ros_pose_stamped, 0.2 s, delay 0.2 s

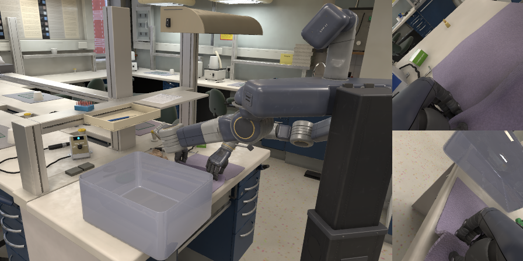R 482 193 16, 9 10 -99, -63 77 2, 4, tips 15 39 122, 20 58 123, 5 56 124, -12 56 122, -28 58 110. L 634 342 17, 2 -1 -100, -69 73 -2, 4, tips 16 -35 121, 18 -53 123, 4 -55 123, -13 -54 122, -28 -56 109. Camera -704 531 650, 93 -18 -31, -18 -98 3
right_pose: {position: {x: 0.4817, y: 0.1931, z: 0.0160}, orientation: {x: -0.334, y: 0.940, z: 0.031, w: 0.059}}
right_gripper: {position: 0.0036}
right_thumb: {thumb_x: 0.0150, thumb_y: 0.0386, thumb_z: 0.1215}
right_index: {index_x: 0.0199, index_y: 0.0583, index_z: 0.1233}
right_middle: {middle_x: 0.0045, middle_y: 0.0562, middle_z: 0.1239}
right_ring: {ring_x: -0.0124, ring_y: 0.0563, ring_z: 0.1219}
right_little: {little_x: -0.0278, little_y: 0.0585, little_z: 0.1095}
left_pose: {position: {x: 0.6339, y: 0.3418, z: 0.0173}, orientation: {x: -0.369, y: 0.929, z: -0.010, w: 0.006}}
left_gripper: {position: 0.0041}
left_thumb: {thumb_x: 0.0159, thumb_y: -0.0348, thumb_z: 0.1212}
left_index: {index_x: 0.0184, index_y: -0.0531, index_z: 0.1229}
left_middle: {middle_x: 0.0037, middle_y: -0.0546, middle_z: 0.1231}
left_ring: {ring_x: -0.0130, ring_y: -0.0538, ring_z: 0.1221}
left_little: {little_x: -0.0280, little_y: -0.0555, little_z: 0.1093}

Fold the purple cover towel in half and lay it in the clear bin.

right_pose: {position: {x: 0.4809, y: 0.1928, z: 0.0134}, orientation: {x: -0.335, y: 0.940, z: 0.028, w: 0.057}}
right_gripper: {position: 0.0000}
right_thumb: {thumb_x: 0.0161, thumb_y: 0.0432, thumb_z: 0.1209}
right_index: {index_x: 0.0203, index_y: 0.0550, index_z: 0.1238}
right_middle: {middle_x: 0.0044, middle_y: 0.0492, middle_z: 0.1232}
right_ring: {ring_x: -0.0125, ring_y: 0.0518, ring_z: 0.1211}
right_little: {little_x: -0.0279, little_y: 0.0535, little_z: 0.1096}
left_pose: {position: {x: 0.6323, y: 0.3439, z: 0.0133}, orientation: {x: -0.369, y: 0.929, z: -0.008, w: 0.006}}
left_gripper: {position: 0.0000}
left_thumb: {thumb_x: 0.0167, thumb_y: -0.0430, thumb_z: 0.1191}
left_index: {index_x: 0.0202, index_y: -0.0392, index_z: 0.1210}
left_middle: {middle_x: 0.0045, middle_y: -0.0442, middle_z: 0.1223}
left_ring: {ring_x: -0.0130, ring_y: -0.0468, ring_z: 0.1211}
left_little: {little_x: -0.0270, little_y: -0.0485, little_z: 0.1093}
